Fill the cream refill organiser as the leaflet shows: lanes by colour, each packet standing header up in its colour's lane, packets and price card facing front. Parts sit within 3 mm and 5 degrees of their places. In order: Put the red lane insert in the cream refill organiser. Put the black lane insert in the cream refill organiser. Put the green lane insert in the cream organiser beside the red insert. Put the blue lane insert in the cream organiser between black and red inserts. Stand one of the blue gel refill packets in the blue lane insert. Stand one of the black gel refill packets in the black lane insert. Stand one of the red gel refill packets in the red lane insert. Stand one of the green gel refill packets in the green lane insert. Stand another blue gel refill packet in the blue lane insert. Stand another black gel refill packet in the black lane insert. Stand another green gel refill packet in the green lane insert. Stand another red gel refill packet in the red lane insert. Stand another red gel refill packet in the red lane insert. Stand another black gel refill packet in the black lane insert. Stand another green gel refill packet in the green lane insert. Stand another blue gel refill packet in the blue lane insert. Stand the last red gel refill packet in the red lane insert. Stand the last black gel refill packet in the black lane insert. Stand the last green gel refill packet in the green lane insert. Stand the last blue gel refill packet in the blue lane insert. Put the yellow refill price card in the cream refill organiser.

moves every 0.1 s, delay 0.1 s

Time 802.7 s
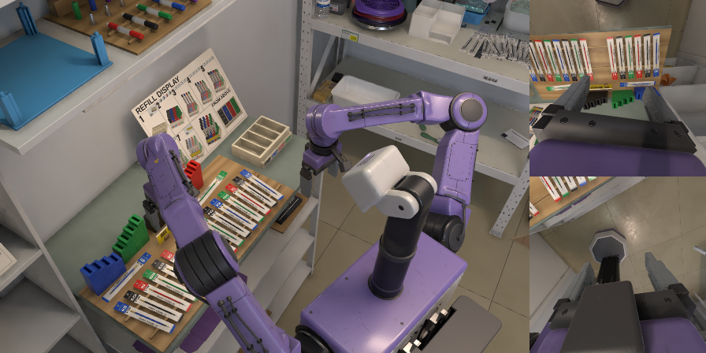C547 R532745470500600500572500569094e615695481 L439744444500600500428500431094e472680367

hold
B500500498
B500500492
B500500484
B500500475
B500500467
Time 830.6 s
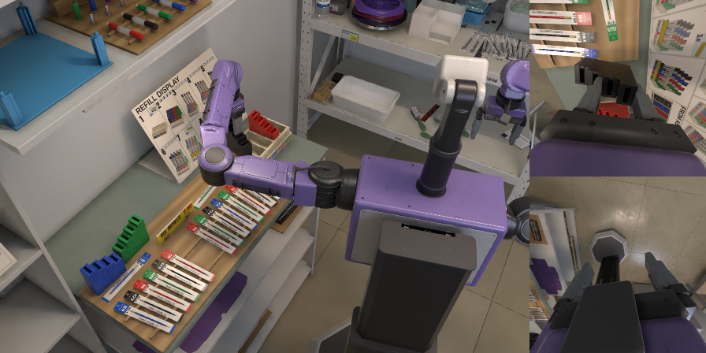C547 R658745512500600500597500475094e711695447 L469776563500600500431500572053e464736480

L518505522500483500500
L513509518501490500500
L507510511501495500500
L503508505
L501505501
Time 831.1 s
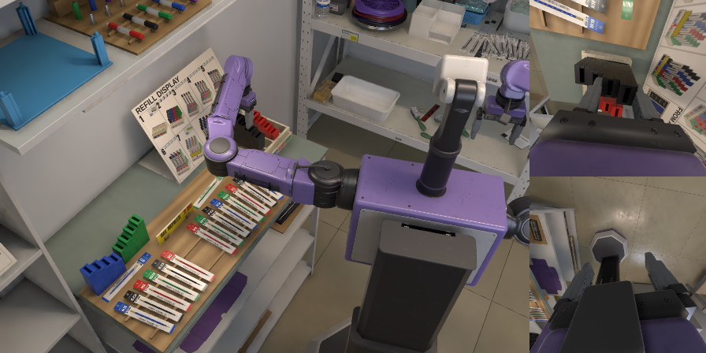C547 R658745512500600500597500475094e711695447 L476779572500600500417500555053e467736488

hold
hold
L500500500
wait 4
L501501500
L501503500
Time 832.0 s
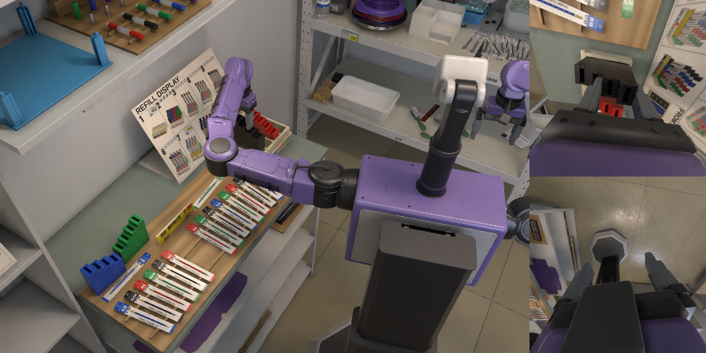C547 R658745512500600500597500475094e711695447 L476780572500600501417500555053e467736489

L500505500
L500506500
L500506500500499500500
L500505500
L500503500
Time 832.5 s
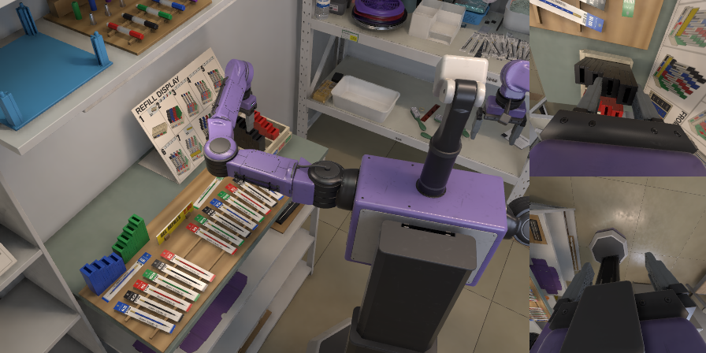C547 R658745512500600500597500475094e711695447 L476783572500600501416500555053e467736489

L500502499
hold
hold
hold
L500502500
L500506500
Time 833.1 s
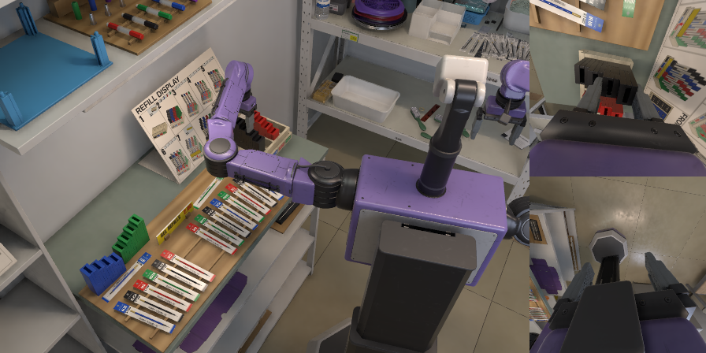C547 R658745512500600500597500475094e711695447 L476784572500600501416500555053e467737488

L500512500
L500516500
L500516500
L500514500
L500510500
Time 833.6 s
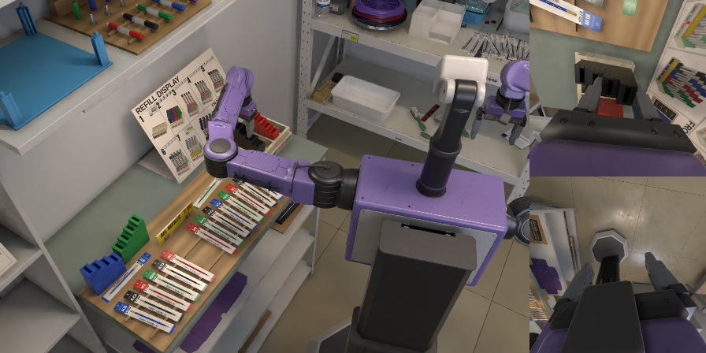C547 R658745512500600500597500475094e711695447 L476790572500600501416500555053e467737488

L500506500500500501510
hold
hold
hold
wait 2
L500496500
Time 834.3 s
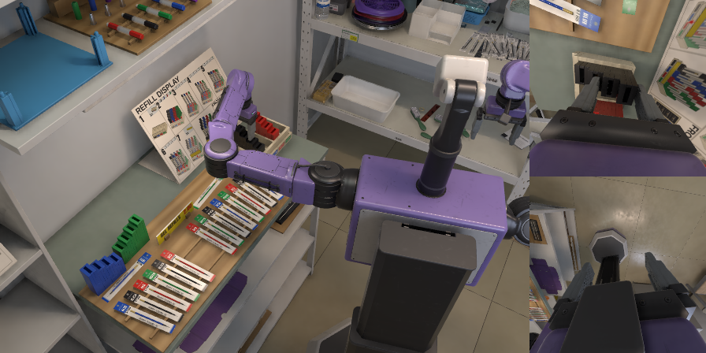C547 R658745512500600500597500475094e711695447 L476792572499600500416499555063e467737488

L500490499
L498482497500502499500
L494477492500504499500
L486475483500508500500
L479477473500512500500e494495475
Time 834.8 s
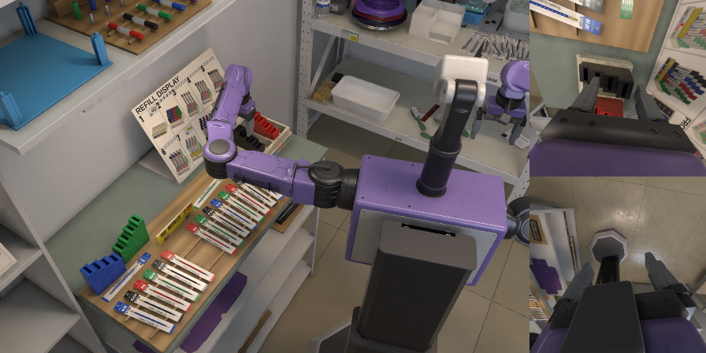C547 R658745512500600500597500475094e711695447 L474785570500600501418500558063e466737487

L470483462500518500500e492493463
L464489454499522500500e492491455
L461493449499524500500e494491451
L460493448499524500500e497491452
L459493447499525500500e500491453
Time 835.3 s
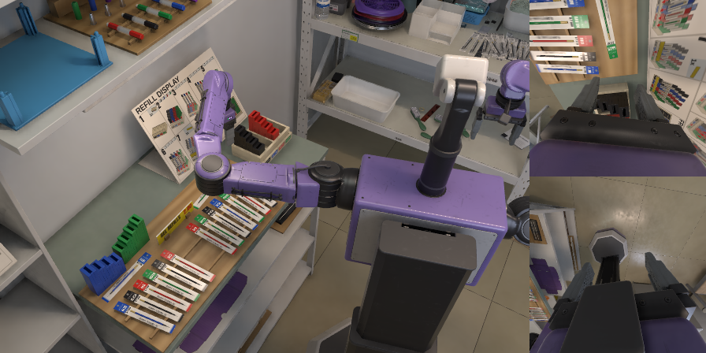C547 R658745512500600500597500475094e712695447 L459779551500600501440500580063e463734469

L459494447499525500500e504488453
L459495447499525500500
L459496447499524500500
L459497447500524500500
L459500447500524500507
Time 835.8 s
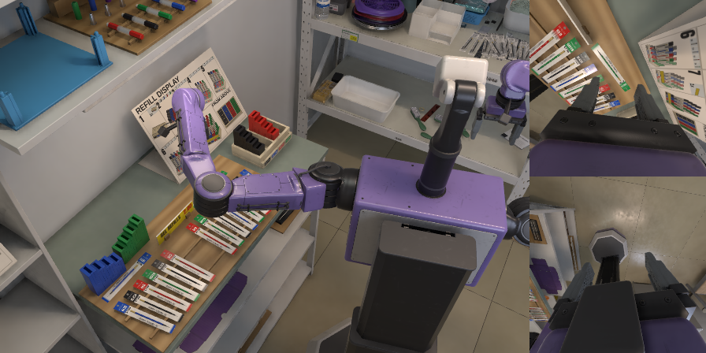C547 R658745512500600500597500475094e711695447 L440776526500600500477500597063e464729448

L459502447500523500500
L459504447499523500500
L459505447499523500500e510489480
L459505448500523500500
L460505448500523500500
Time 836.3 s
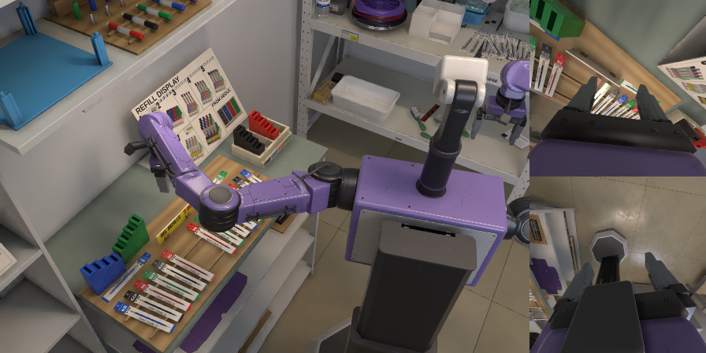C547 R658745512500600500597500475094e711695447 L420778501501600500515500599070e469725434

L460505448500523501500
L462507450500521501500
L465509455500519501500
L473511465500516501500
L480511475499512501500
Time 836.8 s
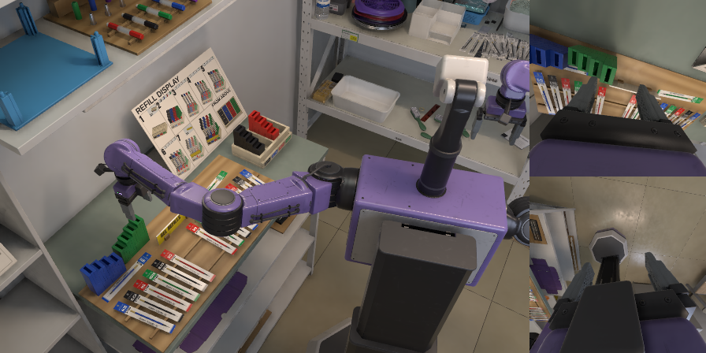C547 R658745512500600500597500475094e712695447 L402781478500600500547500588070e471724430

L489510486499507500500
L495507494
L499505499
L500502500
hold
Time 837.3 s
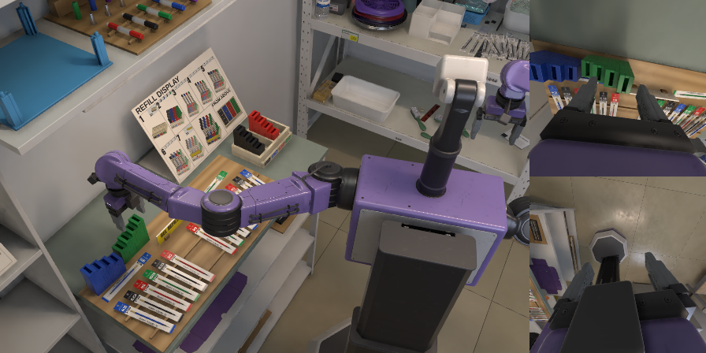C547 R658745512500600500597500475094e712695447 L398785473500600499555500584070e471726431

L500500500
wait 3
L500502500
L500505500
L500509500
L500513500
L501515500
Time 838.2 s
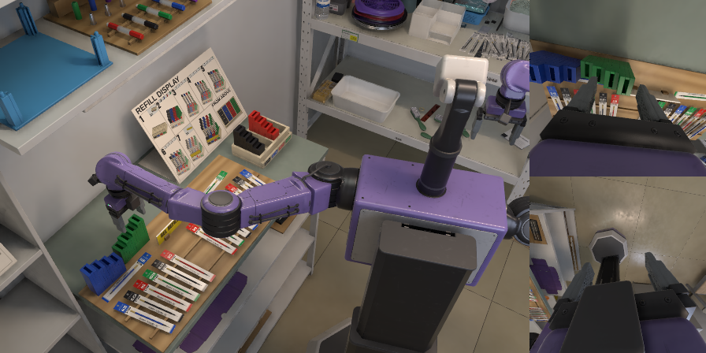C547 R658745512500600500597500475094e711695447 L398787473500600499555500584070e470727431

L501515500
L500511500
L500508500
hold
hold
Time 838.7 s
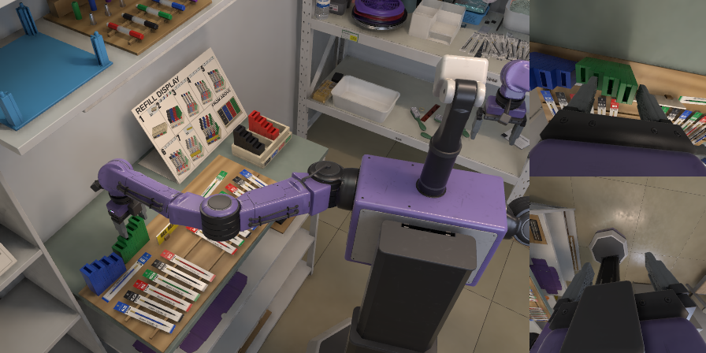C547 R658745512500600500597500475094e711695447 L398793473500600499555500584070e470730431

L500500500
L500500500500501500470
hold
hold
hold
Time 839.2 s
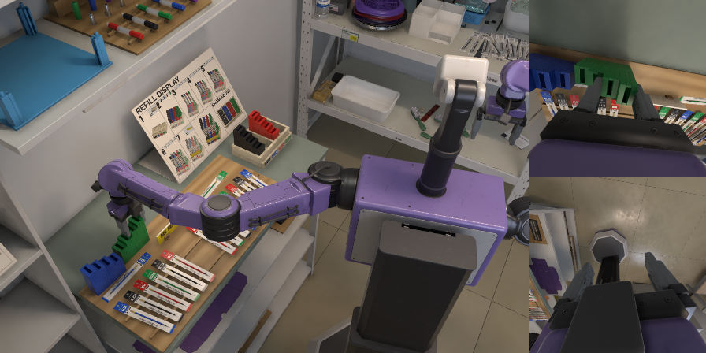C547 R658745512500600500597500475094e711695447 L398793473500600499555500583053e470730431

L500497500
L500493500
L500488500
L500484500
L501483500
L501485500
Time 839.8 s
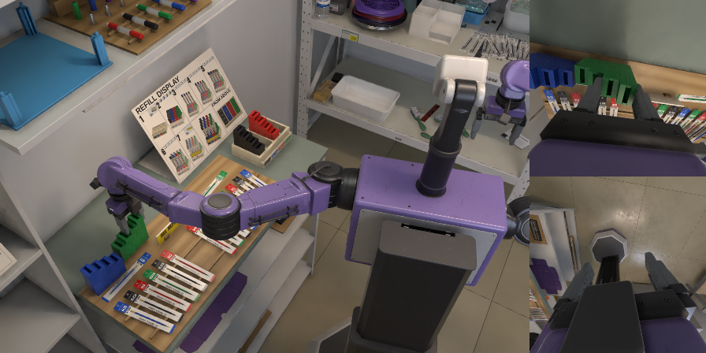C547 R658745512500600500597500475094e711695447 L398790473500600499555500583053e470728431

L500489500
hold
hold
hold
L504500505
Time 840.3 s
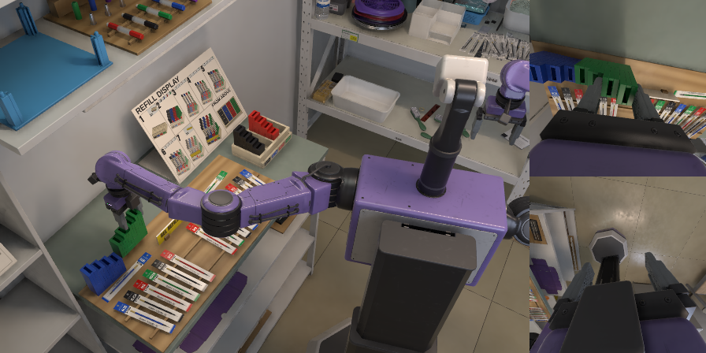C547 R658745512500600500597500475094e711695447 L398785473500600499555500583053e471726431

L508499512
L516499524
L522499534
L529500545
L533500551e497498508
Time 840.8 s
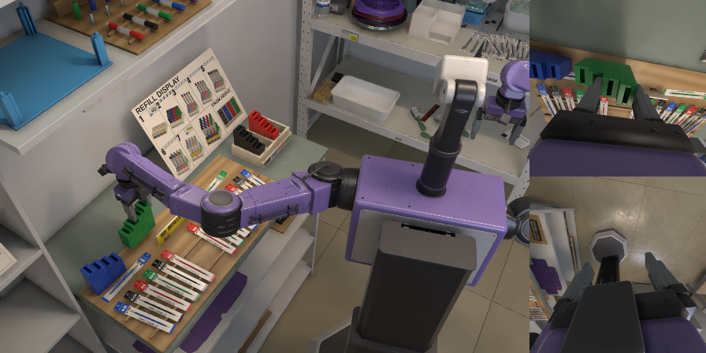C547 R658745512500600500597500475094e711695447 L405785482500600499555501583053e471726431

L536500555
L537500555
L536500556
L536500555
L536500556501500500500
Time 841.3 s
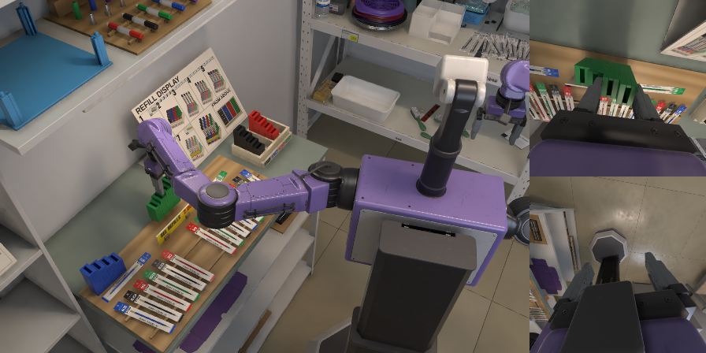C547 R658745512500600500597500475094e711695447 L421785508500600499555501583053e468726437

L536500555
L536500555
L536499555e493502537
L534497555500497500500
L532493554500494500500
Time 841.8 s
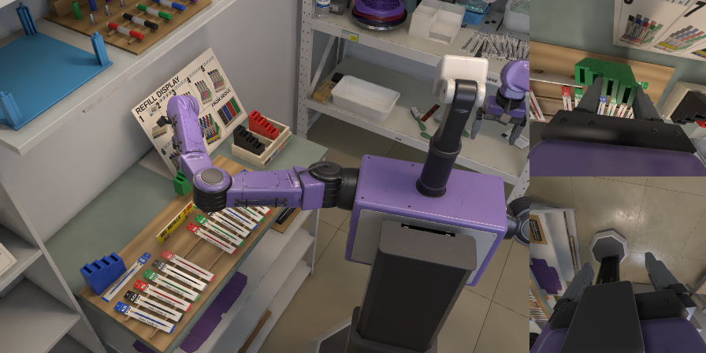C547 R658745512500600500597500475094e711695447 L438785534500600500555500584053e463729453

L528485552500488500500
L524476550501481500500
L519467547501474500500
L515461546500469500500
L514459545500467501500
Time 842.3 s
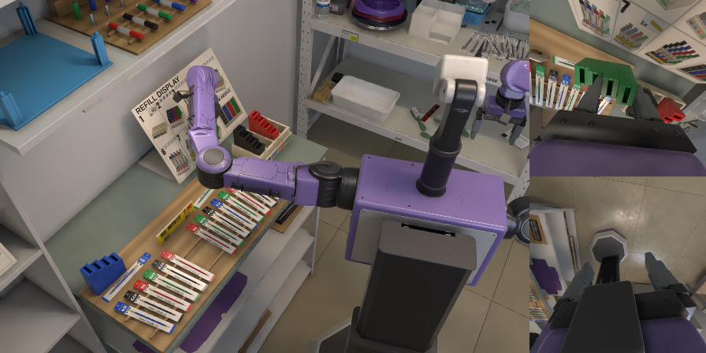C547 R658745512500600500597500475094e712695447 L450775558501600500529500596053e463732474

L515460545500466500500
L519463544500466500500
L524467542500466500500
L533475539500467501500e527488542
L542483536500468502500e525488533
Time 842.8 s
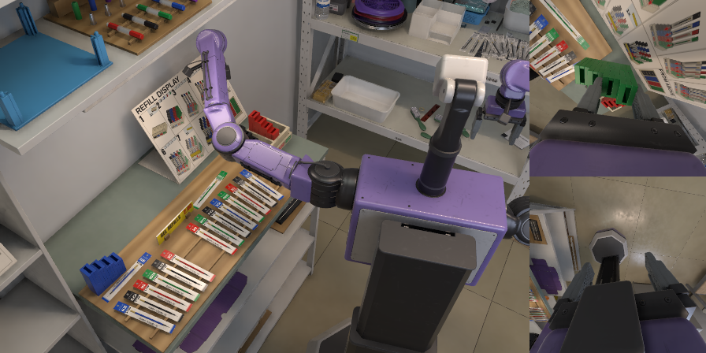C547 R658745512500600500597500475094e712695447 L459758579502600499474501597053e473735501

L550490533501469501500e522491528
L555496531501470501500e523497527
L555501530500471500500e526501526
L553506528500472500500e526503524
L544515523500477500500e521506519
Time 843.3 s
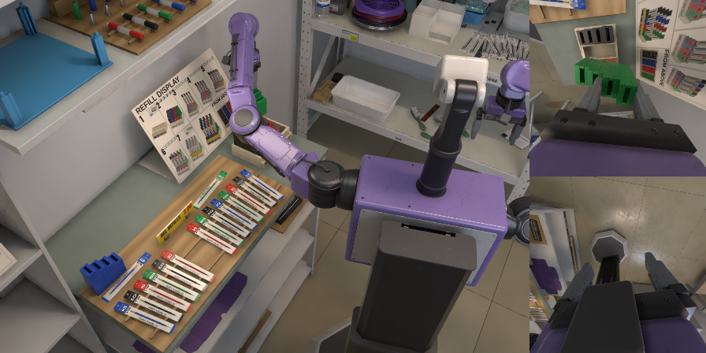C547 R658745512500600500597500475094e711695447 L483755594500600500431500572053e485732515

L534524518501482500500e513512511
L520536510501489499500
L509544505
L501545501e493522494
L499540500500499500500e494516495
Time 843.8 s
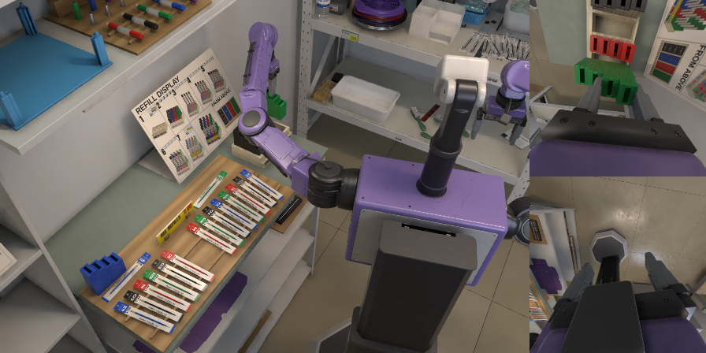C547 R659745512500600500597500475094e711695447 L495770601500600501417500556053e490738520

L500527499
L500516499
L500507499
hold
hold
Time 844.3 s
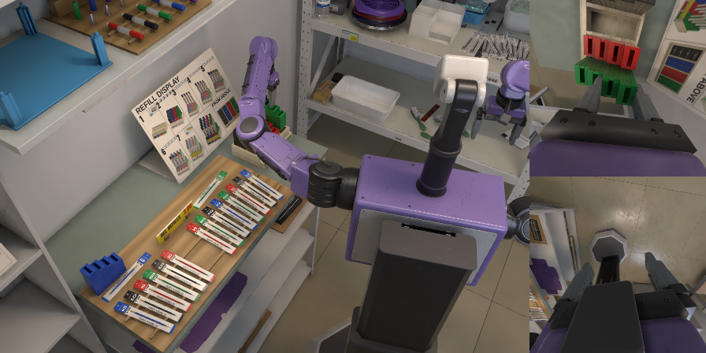C547 R659745512500600500597500475094e712695447 L495780601500600501416500555053e488743519

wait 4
L501500500
L501501500
L501503500
L500505500499500500500
L500506500
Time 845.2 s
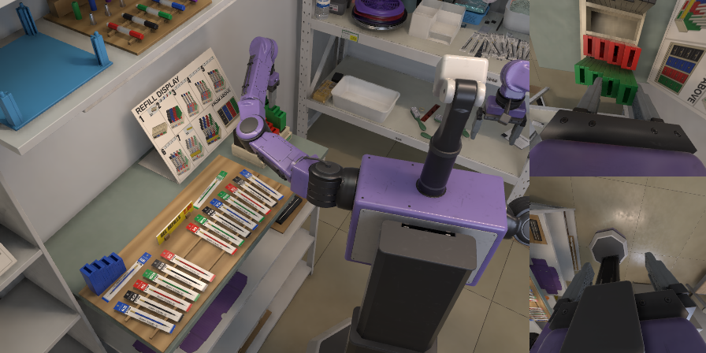C547 R658745512500600500597500475094e711695447 L495781601500600501417500555053e488744518

L500506500
L501504500
L501503500
hold
hold
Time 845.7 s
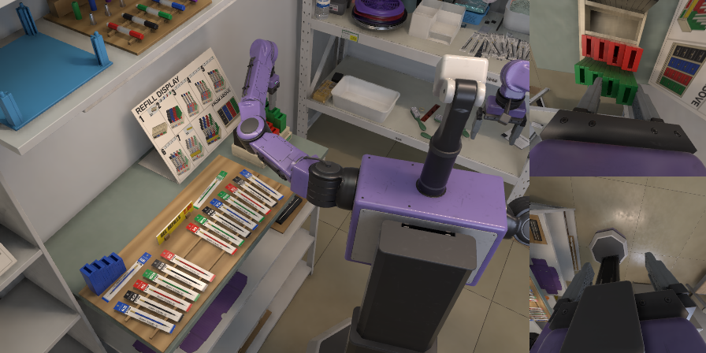C547 R658745512500600500597500475094e711695447 L495783601500600500416500555053e489745519

hold
L499503500
L499507499
L500512499
L500515500
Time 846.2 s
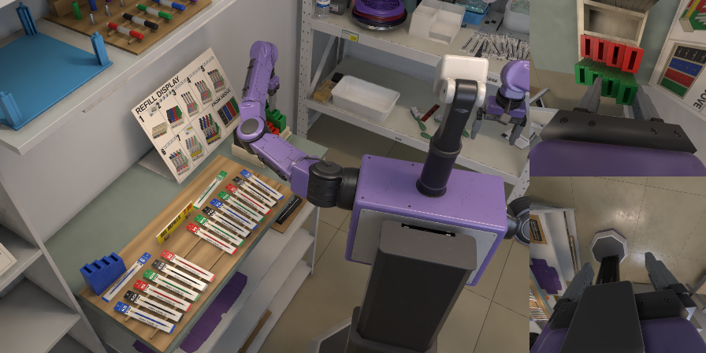C547 R658745512500600500597500475094e712695447 L495786601500600500416500555053e489745519

L500516500
L500514500
L500510500e498500498
L500506500500500500510
hold
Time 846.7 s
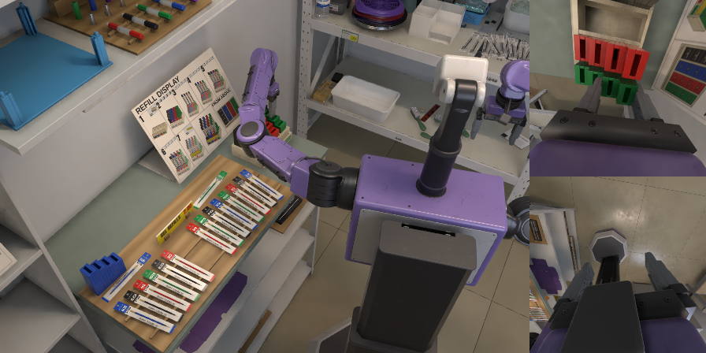C547 R658745512500600500597500475094e712695447 L495792601500600500416500555053e489748518

hold
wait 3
L500496500
L500492500
L501484499
L502477498
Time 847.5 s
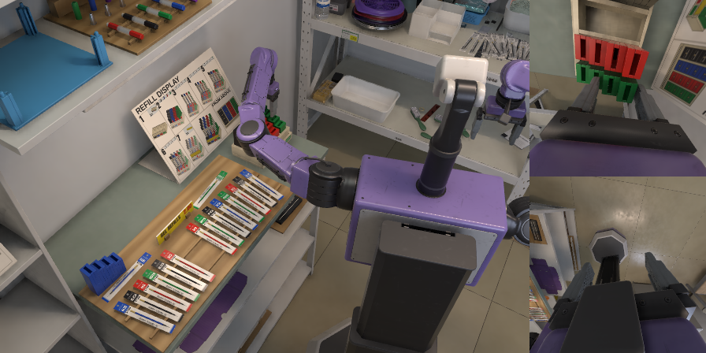C547 R658745512500600500597500475094e711695447 L495790601500600500416500555063e488747518

L504468496
L507463495
L508464493
L509469493
L507478494
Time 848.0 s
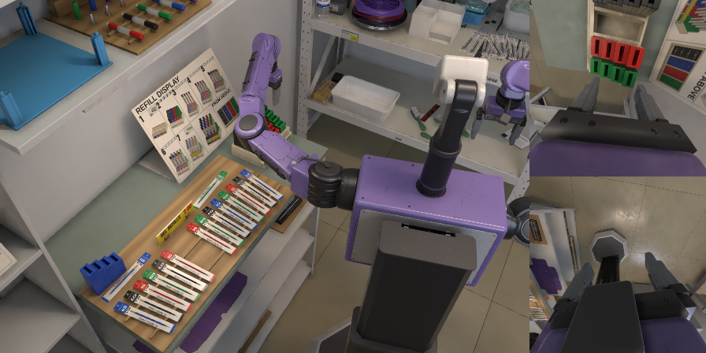C547 R658745512500600500597500475094e711695447 L498775599500600500416500555063e487741518

L506486495
L503493497
hold
L501499500
hold
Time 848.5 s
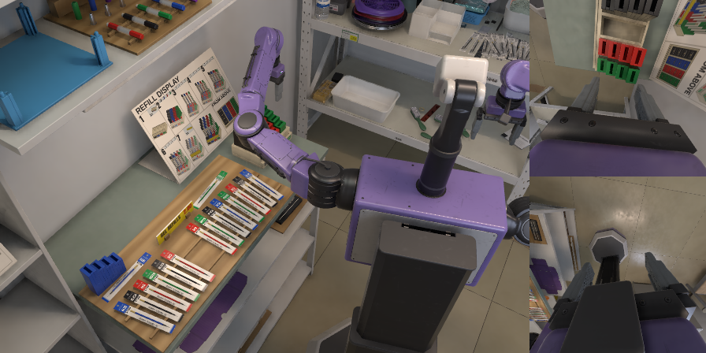C547 R658745512500600500597500475094e711695447 L500770597500600500416500555063e487738517

hold
L500500500 B500500501
B502500508
B504500521
R499500501 L498500500 B507500536
B510500549
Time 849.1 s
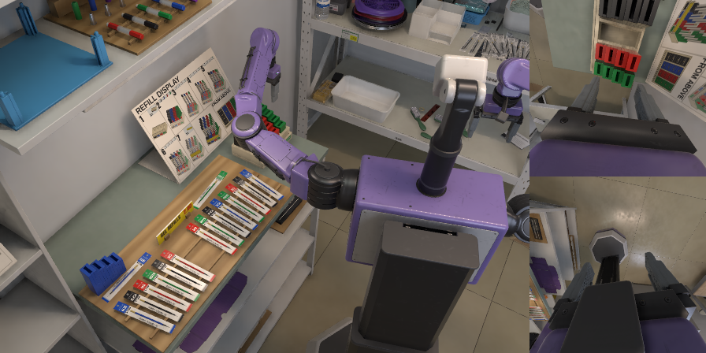C547 R656745515500600500598500479094e711695451 L494770594500600500414500552063e485738516

L497501500500499500500 B512501560
B514501569
R499500500 L499501499 B515501573
B515501574
B514501572
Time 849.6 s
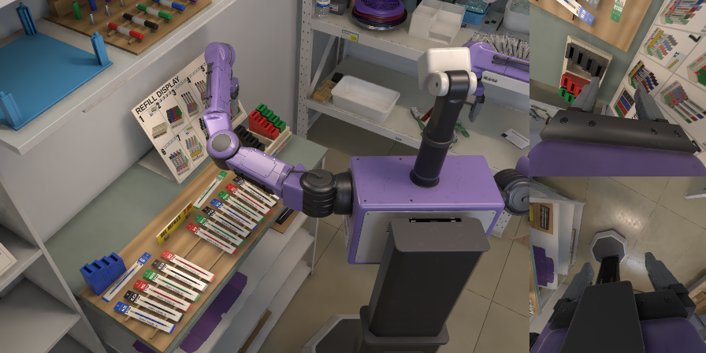C547 R634745536500600500600500503094e704695484 L458770573500600500404500529063e469738496

B513501567
L500499499 B512501559
B510501548
L501499500 B507500535
L502499501 B504500520
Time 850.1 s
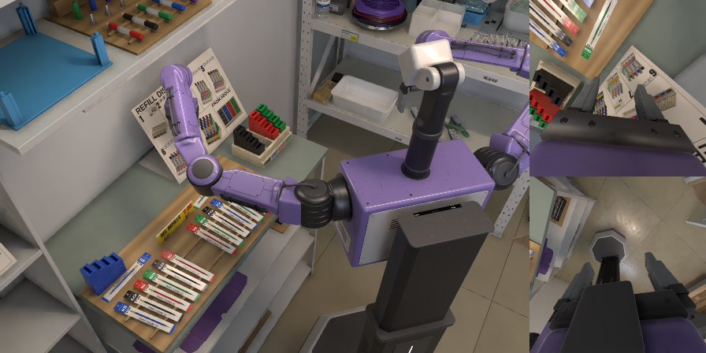C547 R611745549500600500597500525094e690695516 L430770547500600500400500507063e458738472

hold
R503500499 L503498501
L502499501
R501500500 L501500501500501500500
hold
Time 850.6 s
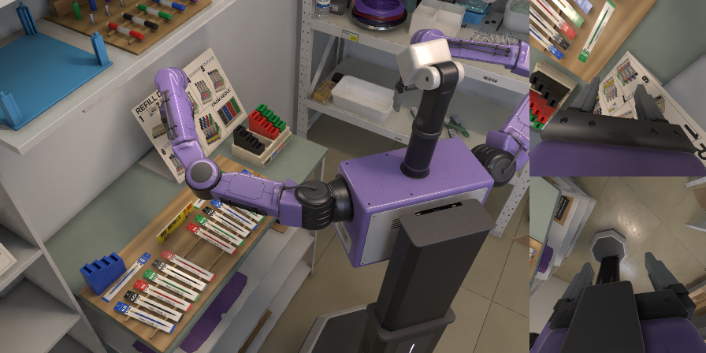C547 R609745550500600500596500527094e687695520 L429770544500600500400500505063e457738469

hold
hold
hold
L498499494500498500507
L494500486500496500500
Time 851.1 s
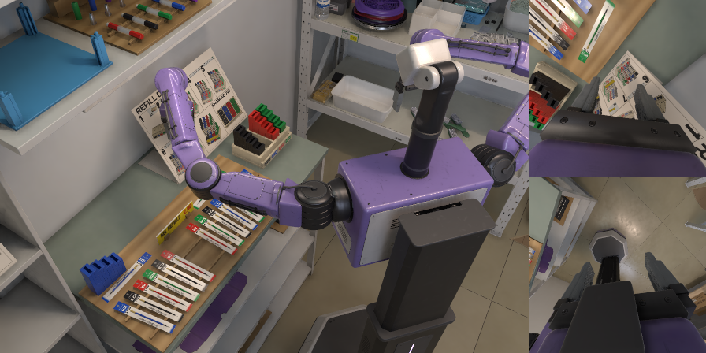C547 R609745550500600500596500527094e687695520 L429770545500600500400500506063e457738469

L487500473500493500500
L482500461500490500500
L476500449500487500500
L473500441500484500500
L472500437500483500500
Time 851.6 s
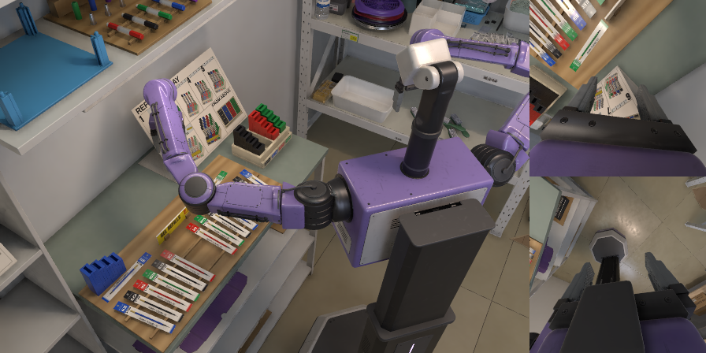C547 R609745550500600500596500527094e687695520 L421770528500600500400500491070e454738457

L472499437500483499500
L471500437500483499500
L471500437499483499500
L471502437499483500500
L472504437499484500500
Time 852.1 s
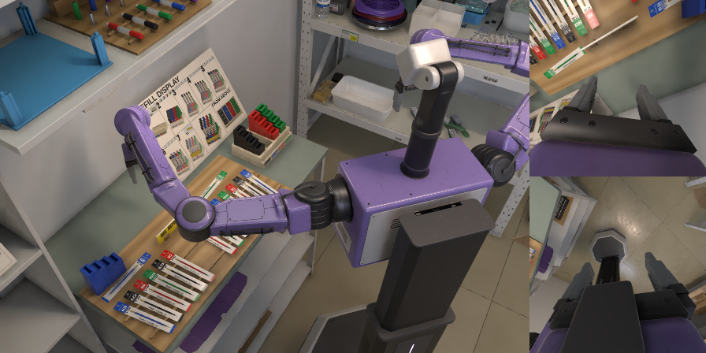C547 R609745550500600500596500527094e687695520 L407770499500600500407500463070e454736434

L472507437500484500500
L472508438500484500500
L471510438500484500500e510492476
L471511438499484500500e509493481
L471511438499485500500
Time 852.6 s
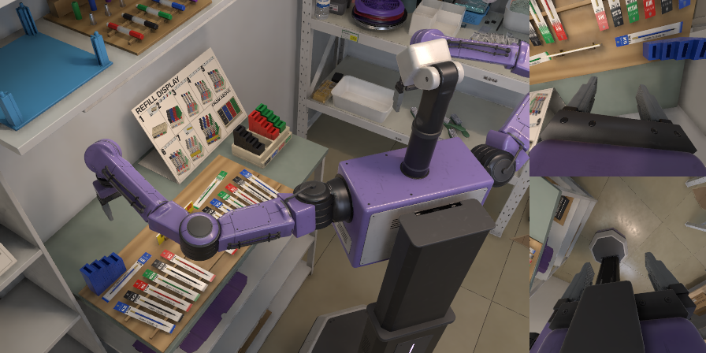C547 R609745550500600500596500527094e687695520 L394774469501600500420501440070e459733419

L472512438500485500500
L473513441500485501500
L475514445500486501500
L480515456499489501500
L486515468499492500500
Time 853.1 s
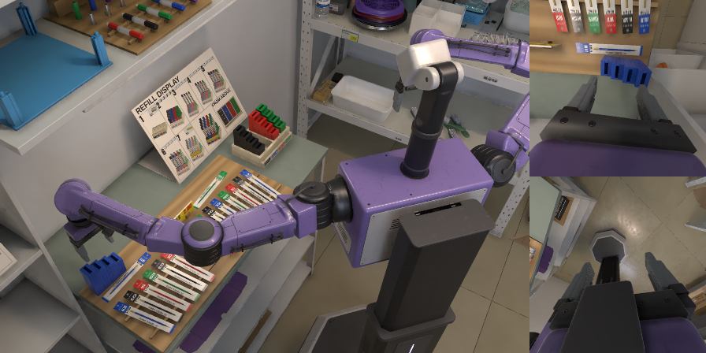C547 R609745550500600500596500527094e687695520 L381780441501600501436501423070e460732415

L492512483
L496508493
L499505499500500501500
hold
hold
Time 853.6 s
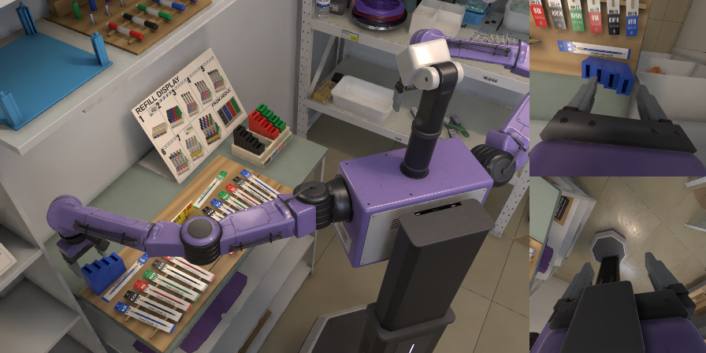C547 R609745550500600500596500527094e687695520 L378785435500600500440500420070e460734417

L500500500
hold
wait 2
L500501500
L499503500
L499507501
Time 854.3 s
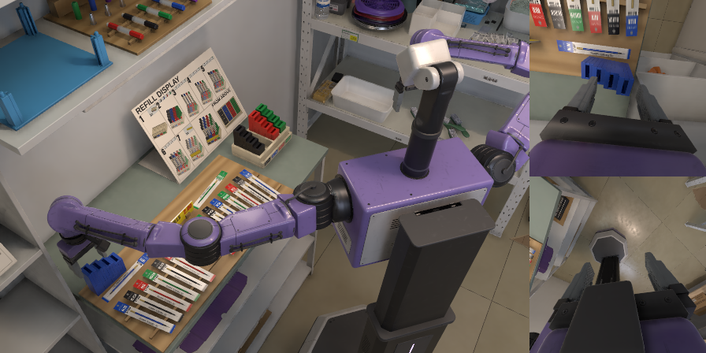C547 R609745550500600500596500527094e687695520 L378786435500600500440500420070e460734417

L498511501
L499515501
L499516501
L500513501
L499509500
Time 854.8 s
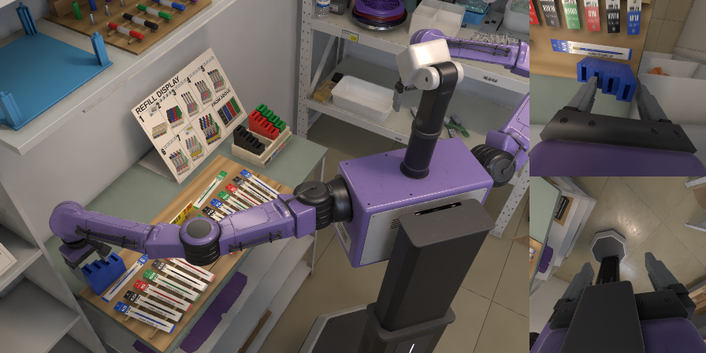C547 R609745550500600500596500527094e687695520 L377792435500600500440500420070e459735418

L500505500
hold
hold
L500499500500500500470
hold
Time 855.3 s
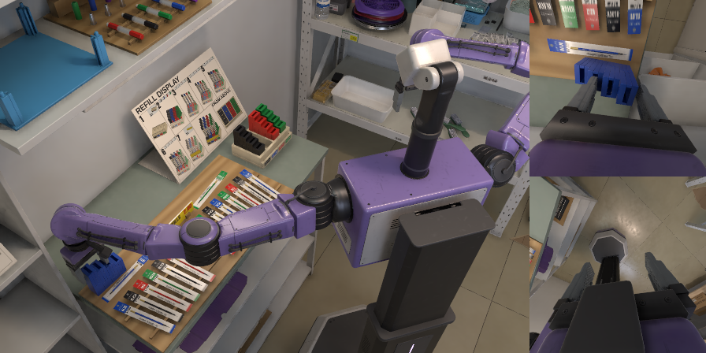C547 R609745550500600500596500527094e687695520 L377793435500600500440500420070e459736418

hold
hold
hold
L501495500
L501491500
L500486499
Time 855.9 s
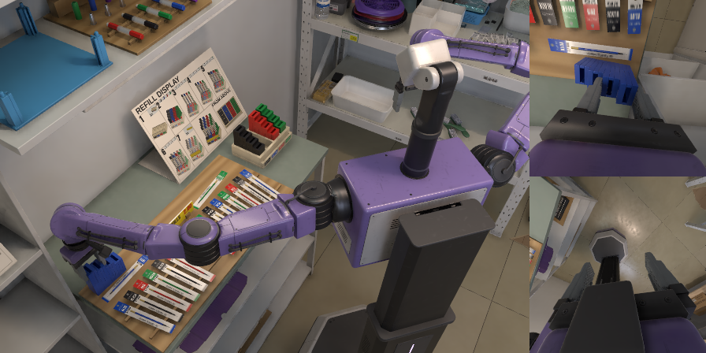C547 R609745550500600500596500527094e687695520 L377792435500600500440500420053e459736418

L500483500
L500484500
L500487500
L500492500
hold
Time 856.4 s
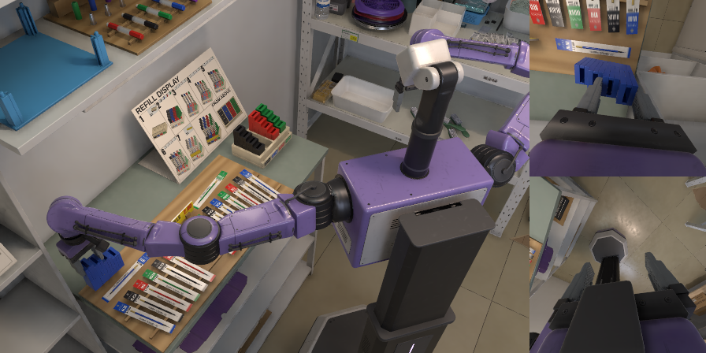C547 R609745550500600500596500527094e687695520 L377786435500600500441500420053e459734418

hold
hold
L501494500
L502487501
L505479507500502500500
L510475515500504500500
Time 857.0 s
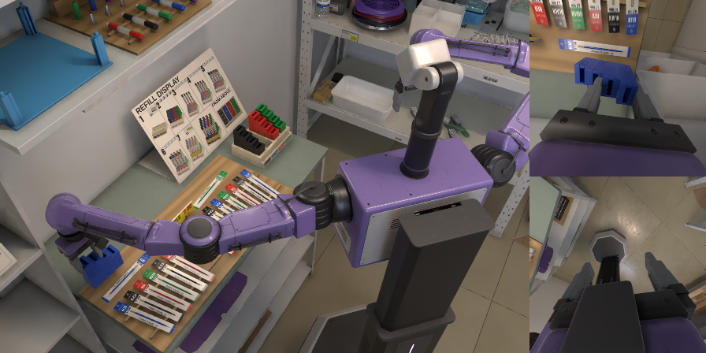C547 R609745550500600500596500527094e687695520 L377783435500600500440500420053e459734418

L518476528500507500500
L526479538500509499500e506492489
L532484548500512499500e505493491
L535488552500513499500e504494494
L536491555500513499500
